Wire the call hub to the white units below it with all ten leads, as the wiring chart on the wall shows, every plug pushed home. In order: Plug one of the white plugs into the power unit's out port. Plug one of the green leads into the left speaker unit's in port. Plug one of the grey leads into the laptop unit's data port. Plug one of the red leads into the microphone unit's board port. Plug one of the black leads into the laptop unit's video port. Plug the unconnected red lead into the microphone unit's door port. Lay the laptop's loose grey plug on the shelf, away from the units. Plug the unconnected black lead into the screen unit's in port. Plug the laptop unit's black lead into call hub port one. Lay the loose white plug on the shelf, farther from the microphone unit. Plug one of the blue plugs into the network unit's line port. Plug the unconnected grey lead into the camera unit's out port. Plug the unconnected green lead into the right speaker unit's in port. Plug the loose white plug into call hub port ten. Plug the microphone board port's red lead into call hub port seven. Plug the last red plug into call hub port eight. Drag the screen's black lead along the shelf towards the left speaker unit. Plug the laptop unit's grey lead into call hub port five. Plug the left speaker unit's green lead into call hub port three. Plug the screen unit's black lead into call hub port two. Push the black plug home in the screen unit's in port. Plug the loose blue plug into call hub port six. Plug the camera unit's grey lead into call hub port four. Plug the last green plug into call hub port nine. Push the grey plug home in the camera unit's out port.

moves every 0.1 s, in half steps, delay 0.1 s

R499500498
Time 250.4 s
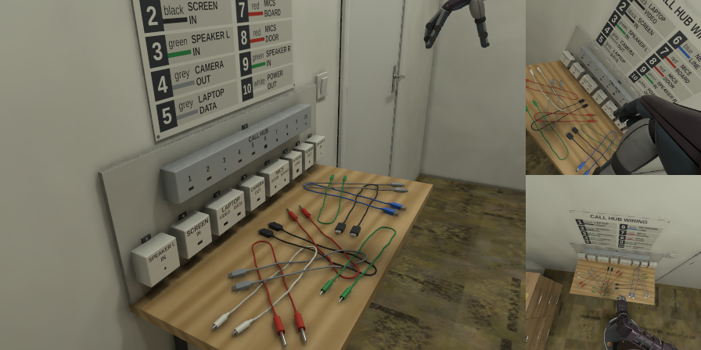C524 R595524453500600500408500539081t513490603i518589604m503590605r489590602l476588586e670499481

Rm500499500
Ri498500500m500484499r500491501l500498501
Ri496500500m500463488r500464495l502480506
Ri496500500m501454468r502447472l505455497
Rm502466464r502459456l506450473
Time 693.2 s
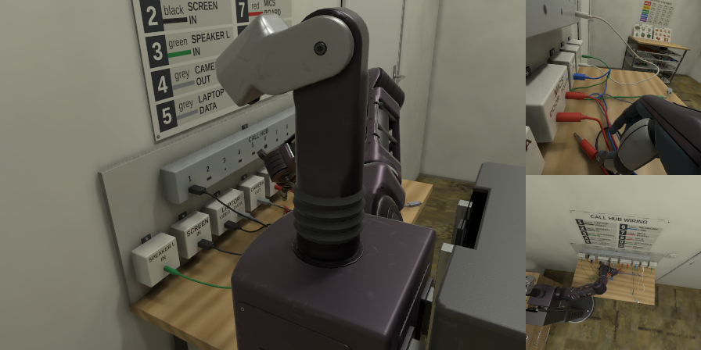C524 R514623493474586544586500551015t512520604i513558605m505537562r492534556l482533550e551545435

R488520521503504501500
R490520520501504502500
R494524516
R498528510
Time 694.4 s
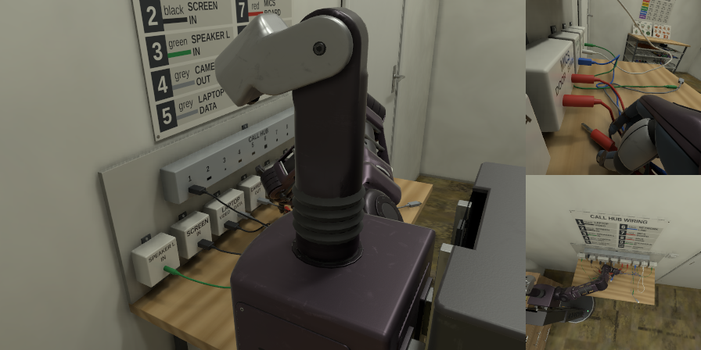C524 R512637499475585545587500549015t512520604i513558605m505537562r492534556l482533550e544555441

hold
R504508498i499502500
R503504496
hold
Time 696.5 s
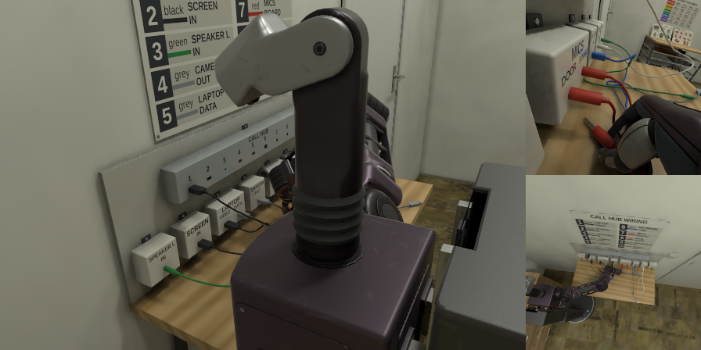C524 R513639501473590535579500562009t512523604i513553605m505536562r492534556l482533550e546555440

R499502498t501515496i502486495m500500499r500500499l500500499
R500498500t504531486i506472485m500500497r500500497l500500498
R501494497t506540477i508465476
R503488483501500502500m500500497r500500498l501500498
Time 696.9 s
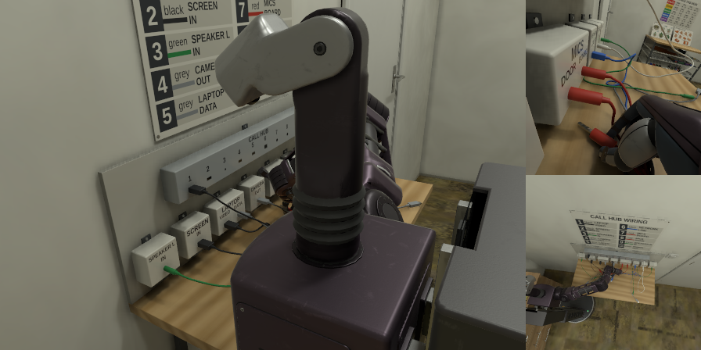C524 R514639502473590535579500562004t512526604i513548604m505537561r492534554l482533549e546555440

R504484467504500503500i508466476m500500497r500500498l501501498
R508476456504500505500t507538478i508465476r500500498
R510472455504498505500m500500497r500500498l500500498
R511462468504494503500
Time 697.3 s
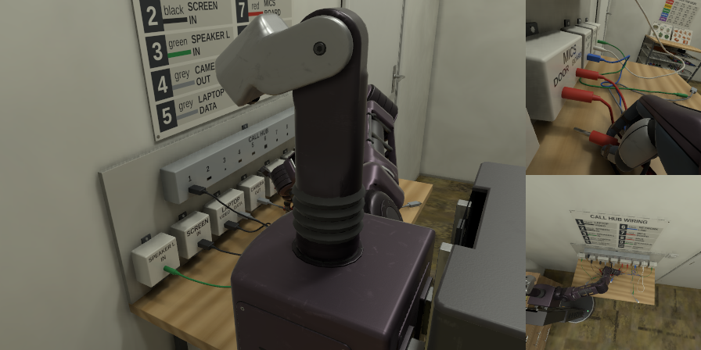C524 R515636497471589536579501562002t510528603i514549604m505537557r492534552l483534547e550553438

R511454481503490501500t509538478i508464475m500500498r500500498l500500498
R511450490503486501500i508463475m500500498r500500498
R513448494503486501500e512446470
R514448496501486502500i508463474m500501498r500501498l500501499
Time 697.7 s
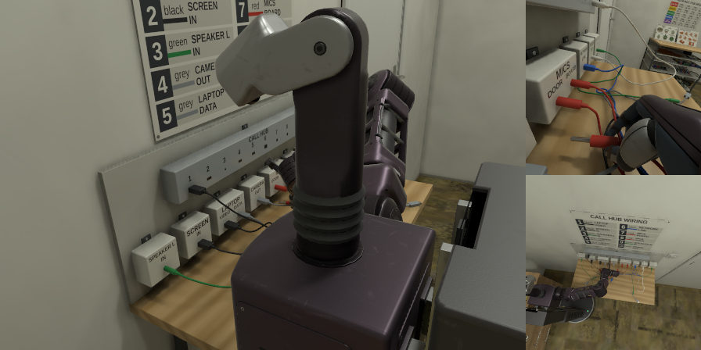C524 R517627492467587536575501567000t505530602i514549605m505537554r492534549l482534544e556545434

R513448494501486502500
R513450494501488502500
R513456494503490501500t518535480i507466475r499501499l500501499
R510472498502494499500i505478483
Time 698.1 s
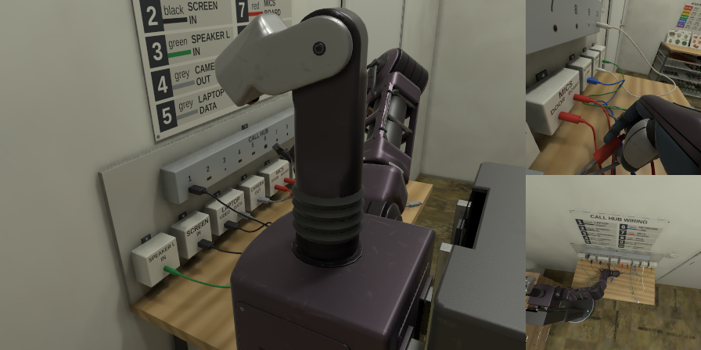C524 R519617491462586534568501573000t494535598i516534599m505538553r492535548l482535543e558535427

R505488496500496500500t510514491i499501504
Rt507511494i498505508r500501500
Rt503482512i494525518m500497510r500498509l501497507
R497500499i495524516m500497510
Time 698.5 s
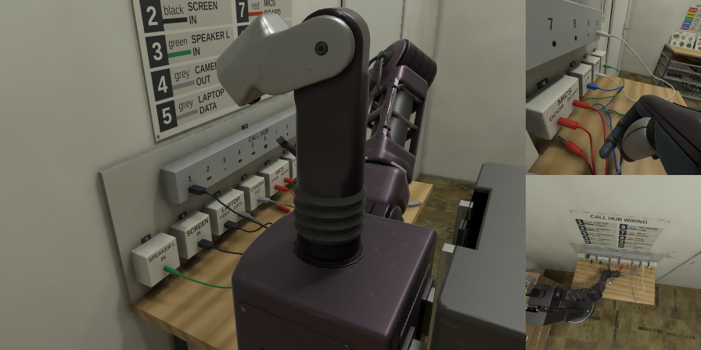C524 R521614491461586533566501575000t510552593i519518589m505540552r491536547l482535543e559532424

hold
R497500499t504483503i497520505m500500502r500500502
R492506502500502500500t504479503i497526504m500500501
R486512504499504498500
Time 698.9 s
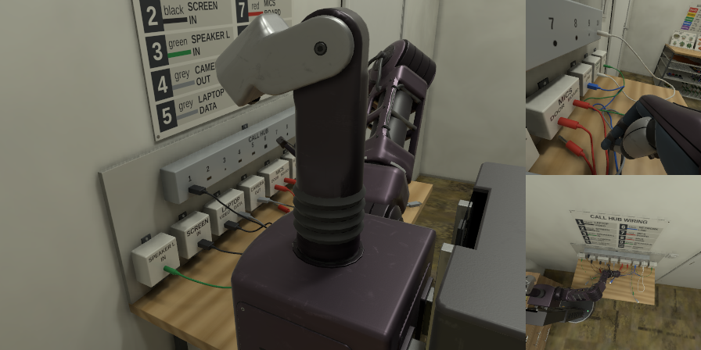C524 R520614491461586533566501575000t508543601i516532601m505537562r491534556l482532550e559532425

R483516506499506498500t504489502
R481516507499506498500t502496500
R481516507
R484516508499504498500
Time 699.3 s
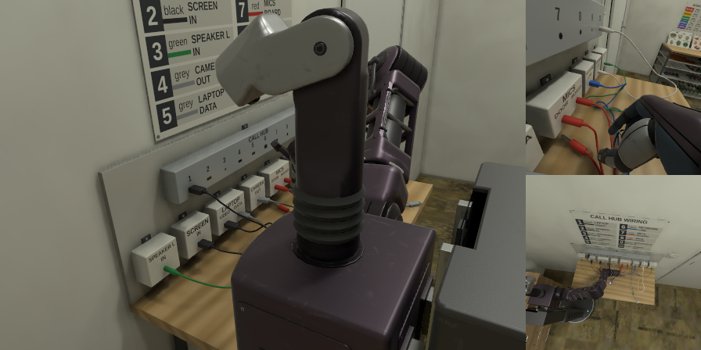C524 R517617492463587534568501573013t512522605i513557605m505537562r491534556l482532550e557535428

R484516508499506498500
R483516506
R483514506502504499500
R485516505500504500500
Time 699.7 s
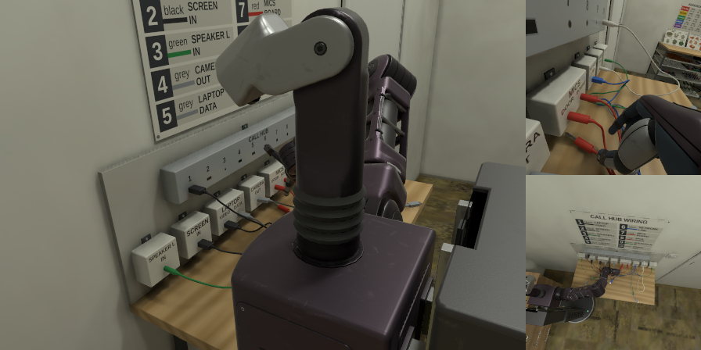C524 R515620494465587534570501571013t513522604i513558605m505537562r491534556l482532550e554539431

R486520504
R491522504500502500500
R493524503
R494524505
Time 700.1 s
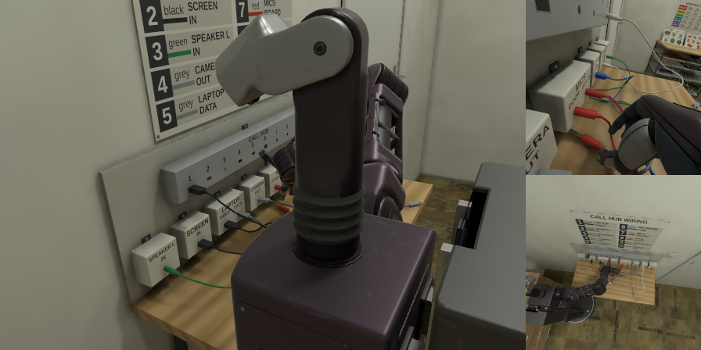C524 R512625496466587535572500569013t513522604i513558605m505537562r491534556l482532550e552543434

R494526505
R496526506
R499524507
R501524506
